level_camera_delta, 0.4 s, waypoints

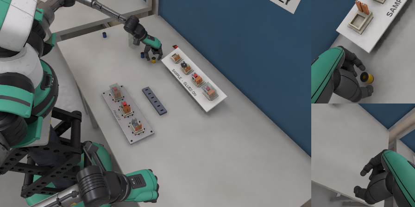R -25 664 231, 0 100 0, 90 0 43, 14, tips 15 26 124, 15 67 126, 7 44 74, -10 40 66, -21 39 59. L 8 820 980, 0 100 0, -100 0 -9, 22, tips 15 -21 125, 15 -73 126, 7 -43 74, -10 -40 66, -22 -39 59. Base. Camera 846, 2 77 63, 100 -2 0

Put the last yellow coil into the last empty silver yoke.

R500500500500500500499t500500500i500500500m499500499r500501499l500500500 L500500500500500500487t500493500i500508500m500500500r500500500l500500500
